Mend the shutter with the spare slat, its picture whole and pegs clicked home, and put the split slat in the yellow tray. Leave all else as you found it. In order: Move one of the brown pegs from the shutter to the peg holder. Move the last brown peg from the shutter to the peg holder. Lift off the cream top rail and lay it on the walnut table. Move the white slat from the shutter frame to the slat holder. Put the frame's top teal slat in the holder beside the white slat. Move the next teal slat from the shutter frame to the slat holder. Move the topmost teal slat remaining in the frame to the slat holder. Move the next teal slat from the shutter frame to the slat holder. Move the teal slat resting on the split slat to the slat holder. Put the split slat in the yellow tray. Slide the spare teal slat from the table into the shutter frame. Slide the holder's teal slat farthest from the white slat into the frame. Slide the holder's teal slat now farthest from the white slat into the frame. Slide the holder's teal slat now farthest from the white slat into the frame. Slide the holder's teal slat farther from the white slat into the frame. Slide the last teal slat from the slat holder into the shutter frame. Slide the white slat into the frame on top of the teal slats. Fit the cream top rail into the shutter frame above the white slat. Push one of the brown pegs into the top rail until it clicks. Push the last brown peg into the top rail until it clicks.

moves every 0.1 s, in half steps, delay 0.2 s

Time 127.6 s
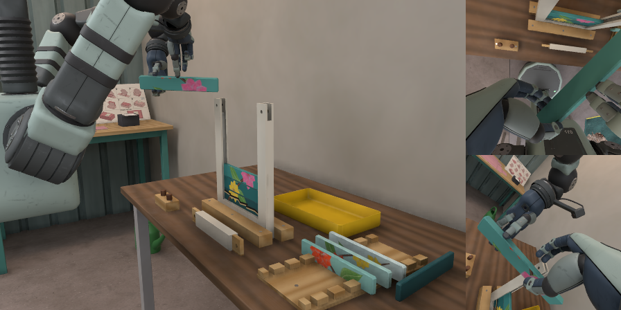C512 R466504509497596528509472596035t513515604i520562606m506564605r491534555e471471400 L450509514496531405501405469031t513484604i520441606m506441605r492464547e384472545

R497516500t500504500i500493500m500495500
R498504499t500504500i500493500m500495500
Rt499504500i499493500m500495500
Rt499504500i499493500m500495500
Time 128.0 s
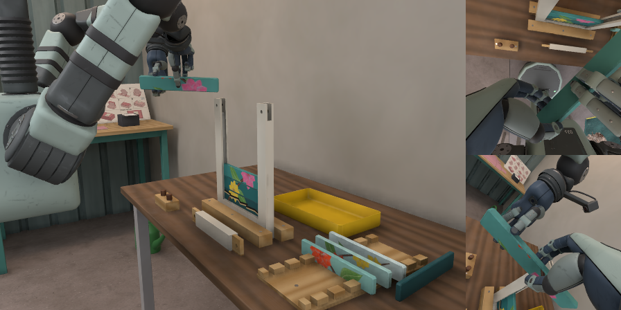C512 R465509511497596528510472596024t513519604i520555606m506558605r491534555e472472403 L450509514496531405501405469031t513484604i520441606m506441605r492464547e384472545

Rt500505500i500493500m500495500
Rt500505500i500493499m500495500
Rt500505500i500494499m500495500
Rt500501500i500498499m500495500
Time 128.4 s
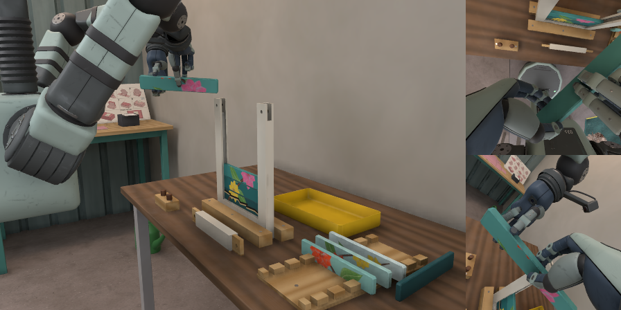C512 R466509511497596528510472596012t513524605i520547606m506552605r491534555e472472403 L450509514496531405501405469031t513484604i520441606m506441605r492464547e384472545

Rm500495500
Ri499498499m500494500
Rt500505499i499496499m499499499
Rt501510497i498494498m499499498r500500499
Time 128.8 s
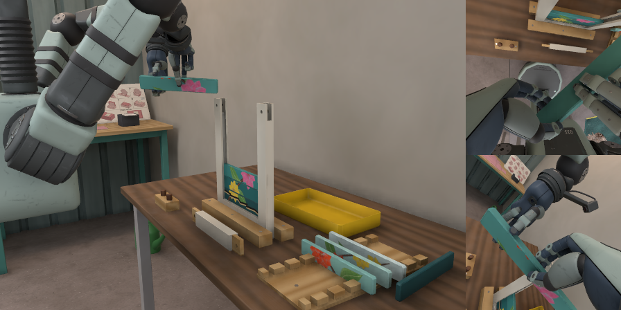C512 R466509511497596528510472596008t513525605i521546606m506546606r491534555e472472403 L450509514496531405501405469031t513484604i520441606m506441605r492464547e384472545

Rt501514496i498493497m499498497r500500497
Rt501512497i498493498
Rm500496498 Lt500486497i499508498m499505499
Ri498492497r500500498 Lt500495500i500503500m500502500
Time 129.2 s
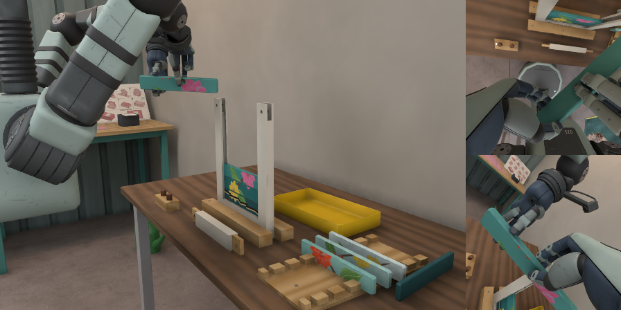C512 R465509511497596528510472596006t513527604i520545606m505545604r491534554e472472403 L450509514496531405501405469031t513484604i520441606m506441605r492464547e384472545

Rr500500498 L498500496t500501500i500499500m501500500
L500500497m500499500
Rm500497499r500500498 Li500499500
L498498499t500501500i500499500m500499500
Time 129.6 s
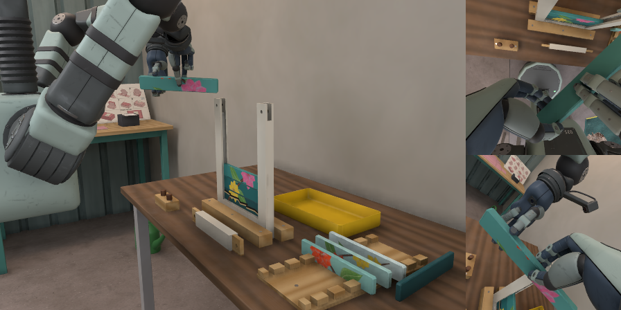C512 R465509511497596528510472595006t513527605i520545606m505545604r491534551e472472403 L450509514496531405501405469034t513486604i520440606m506440606r492464547e384472545

Rt500511497r500501498 Lt500503500i500497500m500497500
Lt500507500i500493499m500493499r500501502
L499498502t500508500i500489499m500490499r500501504
Rt502511497i499494498m499496498r500501498 L500494520t500506500m500492500r500502505
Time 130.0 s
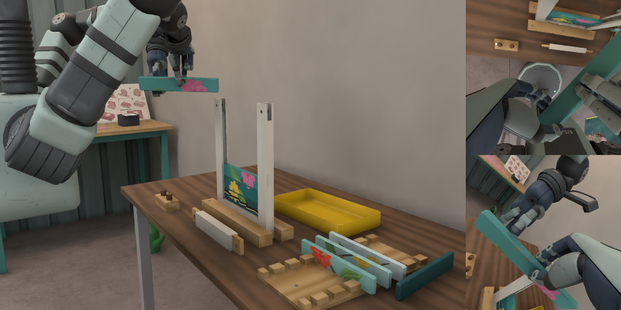C512 R466509511497596528510472596006t512527605i520545606m506546605r491534549e472472403 L450509514496531405501405469038t513488604i520438606m506438606r492464547e384472545

L500486540501502498500t500502500r500501505
L499484552505508494500t500499500i499499500r500501504
L500488554509516487500r500500503
L498496546513524482500
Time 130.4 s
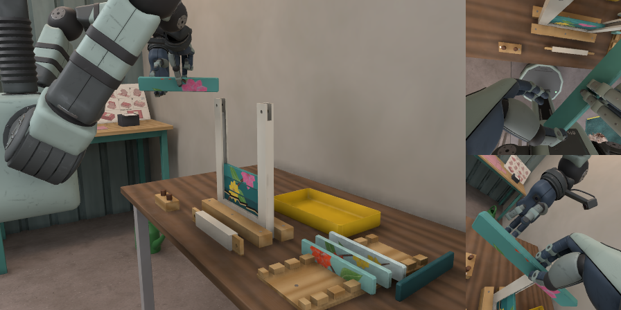C512 R466509511497596528510472596006t511527605i520545606m505546605r491535547e472472403 L451507521496531405500405469053t513494604i520428605m506429605r492466553e385469540

R500500497500502500500 L498502536514526481500
R509500484497508500500 L498504530515528479500
R520502470496516502500 L499504529515528479500
R533504452493524502500 L500504527515528479500
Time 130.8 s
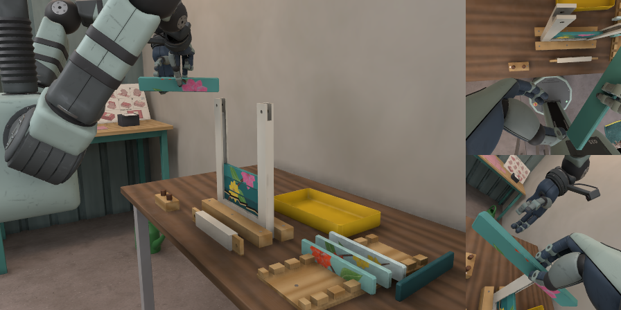C512 R466509511497596528511472595006t511527605i520544606m505546605r491536547e472472403 L450507530484541410482409462052t513493604i519428605m506429605r492466555e387465532

R542506439490532503500 L500504527515526479500
R547506436489536505500 L499504529515526479500
R547506436489536505500 L499504529515528479500
R549506434489534505500e493502472 L498506530515528479500
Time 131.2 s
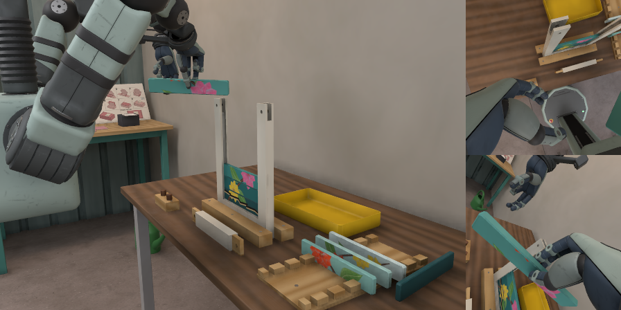C512 R474510500500597523530478593006t511527605i520544606m505546605r491536547e470471397 L450509537474554420460419458052t513493604i519428605m506429605r492466555e386464531

R549506434489536505500 L499506529514526481500
R549508434489536505500 L499504529514526481500
R549506434488536503500t503511496r500501500e502506487 L496504529515528479500
R549506434488536503500e507508490 L496504529515528479500
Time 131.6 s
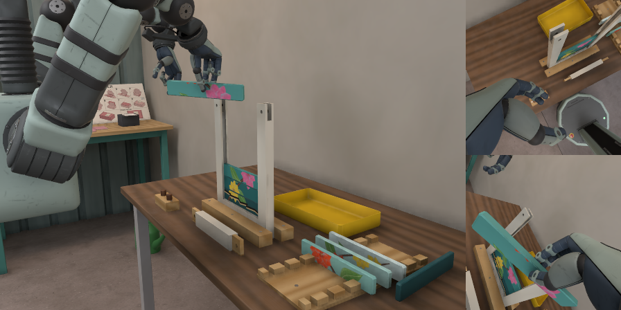C512 R485512486501599515555487583006t511527605i520544606m505546605r491536547e468471390 L450510544468566432440430460052t513493604i519428605m506429605r492466555e385464531

R550508435489536505500 L497504528515526479500
R554516433490534503500 L497506528514526481500
R557526433489532502500 L494506528514528481500
R560540432490528503500 L493510527515528479500
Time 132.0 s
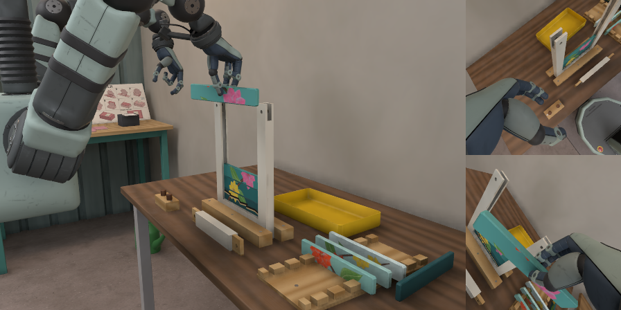C512 R496514472501600507575495566006t512527604i520545606m505546605r491536547e467472386 L450512551467578447423445467052t513493604i519428605m506429605r492466555e382464532

R562554436493522502500 L494518525514528478500
R560570442494514501500t503510497i498493497 L492528521515528479500e472512524
R557578450497508500500 L490536520515526479500e468522541
R554582457 L484546518514526481500e460534555
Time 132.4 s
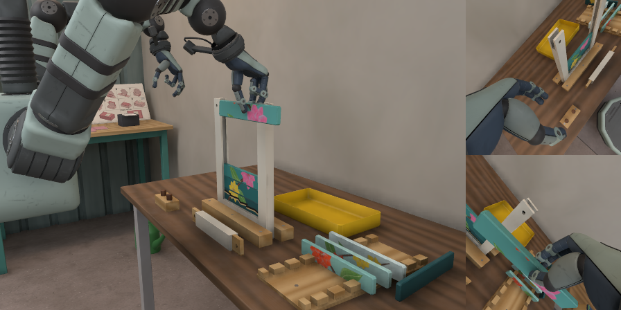C512 R509524458500600501586500551006t512527604i520545606m505546605r491536547e469475382 L449515558471588463410461480052t513493604i519428605m506429605r492466555e377464534

R551582461 L481556516514528481500e457544562
R551584461 L479566515515528479500e453556564
R552586459 L479574512515528479500e451566566
R551586458 L478580509514528481500e454574563
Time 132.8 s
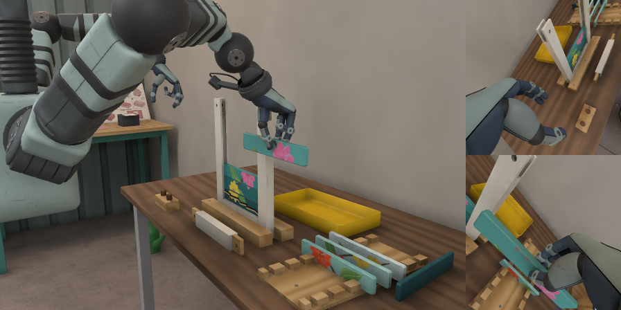C512 R522542449499600500587500549006t512527604i520544606m505546605r491536547e476485375 L447526562479595478403477495052t513493604i519428605m506429605r492466555e368471544

R551586458498500499500 L477584508514528481500e455580558
R550584462 L477584508514528481500e456584550
R546586464 L478578506514526481500e460584540
R537590473 L481562506511520485500e471572529
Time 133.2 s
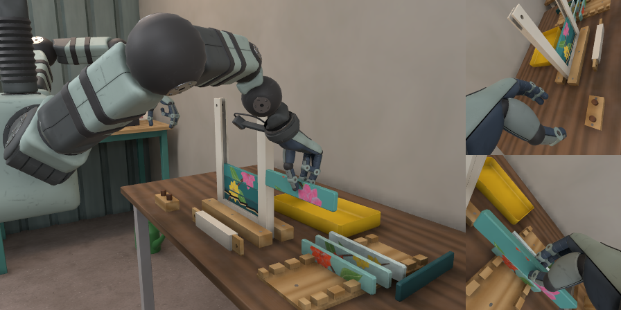C512 R533560441500600499587501549006t512527604i520544606m505546605r491536547e481497369 L443544565491599492401492514052t513493604i519428605m506429605r492466555e357487558

R527590483 L488542503507514490500e481552519
R516574492 L494520501e493528510
R507552498 L497506500501502498500e500508503
R500526500
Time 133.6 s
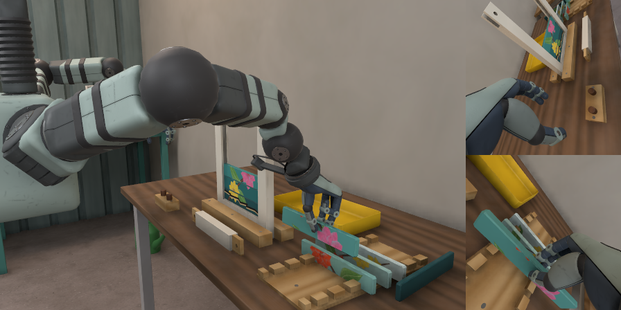C512 R541579436500600499587501549006t512527604i520544606m505546605r491536547e484507368 L440556567500600499404500526052t513493604i519428605m506429605r492466555e350502564

R497506500 L497498498
hold
hold
hold
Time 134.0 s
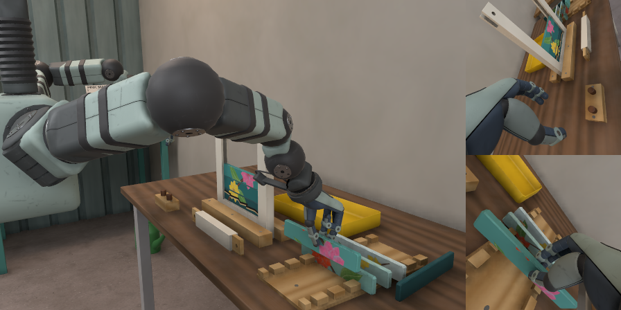C512 R541585436500600500587500549006t512527604i520544606m505546605r491536547e486509369 L440556567500600500404500527052t513493604i519428605m506429605r492466555e350504565

hold
hold
R498496499 L498498496
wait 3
R501516498501502498500
R504534498501504496500
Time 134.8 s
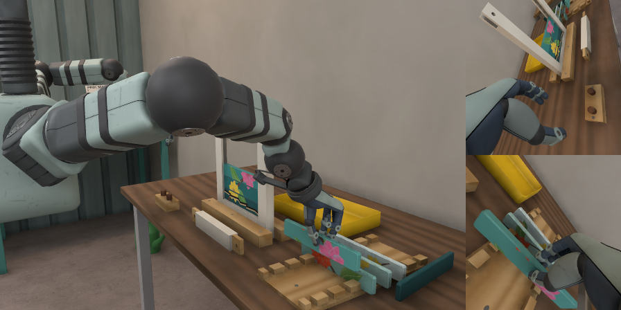C512 R541584436500600500587500549006t512527604i520544606m505546605r491536547e486509369 L440556567500600500404500526052t513493604i519428605m506429605r492466555e350503564

R502542497502506494500
R502536497502506494500
R500522497
hold
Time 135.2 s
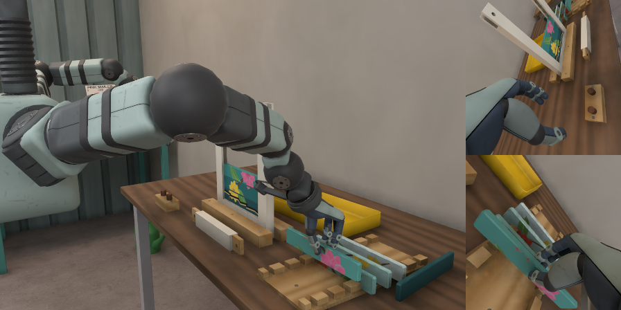C512 R542590436502600501588498547006t512527604i520544606m505546605r491536547e487512369 L440556567500600500404500526052t513493604i519428605m506429605r492466555e350503564

hold
Rt501510498i498492497m500497499
hold
R500502500
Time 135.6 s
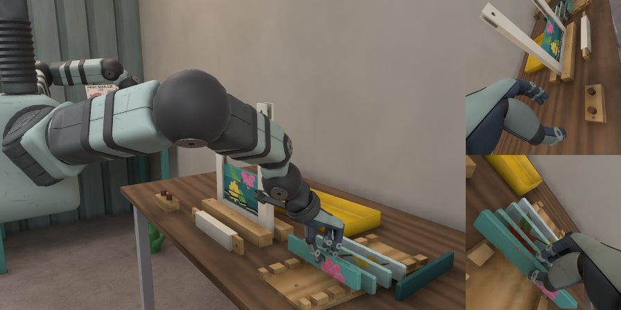C512 R542593436504600501589496546006t512527604i520544606m505546605r491536547e487513369 L440556567500600500404500526052t513493604i519428605m506429605r492466555e350503564

R501506498
R500512497t503511497m500496498
R498516499
R498516499
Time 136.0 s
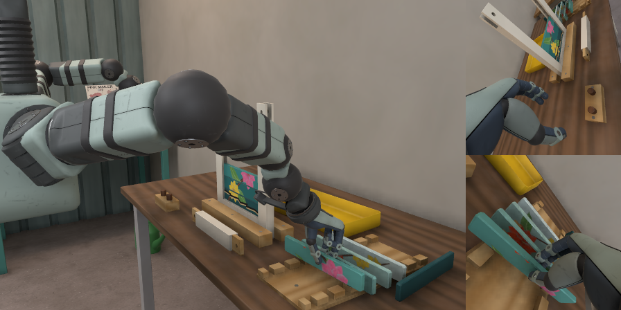C512 R542594436504600501589496546006t511526605i521543605m505546605r491536547e488513370 L440556567500600500404500526052t513493604i519428605m506429605r492466555e350503565

R497518498
R497516498 L500500500
hold
hold
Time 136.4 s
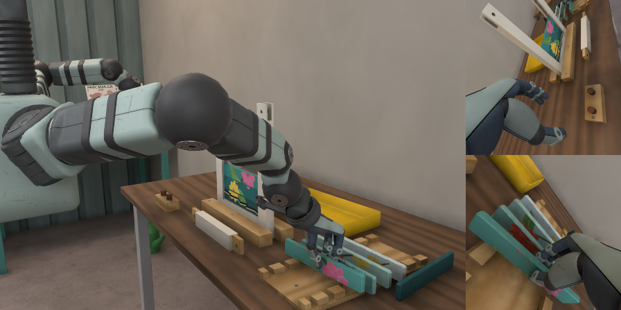C512 R542597436504600501589496546006t511526605i520543605m505546605r491536547e488514370 L440556567500600500404500526052t513493604i519428605m506429605r492466555e350503565

hold
R498492499
R498480499
R498470499
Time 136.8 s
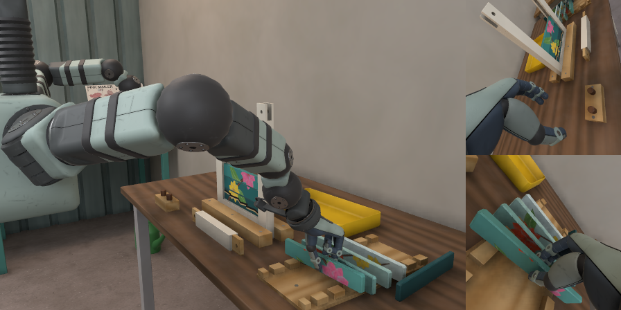C512 R542597436504600501589496546006t511526605i520543605m505546605r491536547e488514370 L440556567500600500404500526052t513493604i519428605m506429605r492466555e350503565

R497470498t504512497i498494498
R497480498
hold
hold
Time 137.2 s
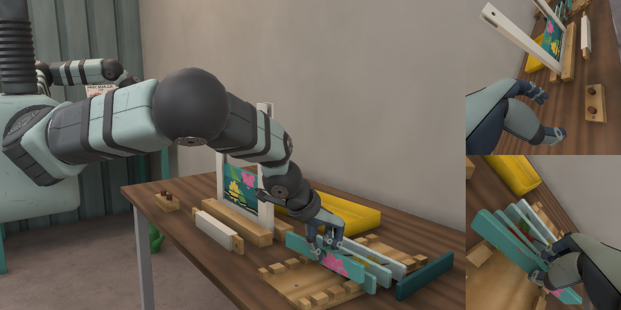C512 R542592436504600501589496546006t512527605i520544606m505546605r491536547e487512369 L440556567500600500404500526052t513493604i519428605m506429605r492466555e350503564

R500500500
R500502500
R498512499503502502500
R500524497505504504500
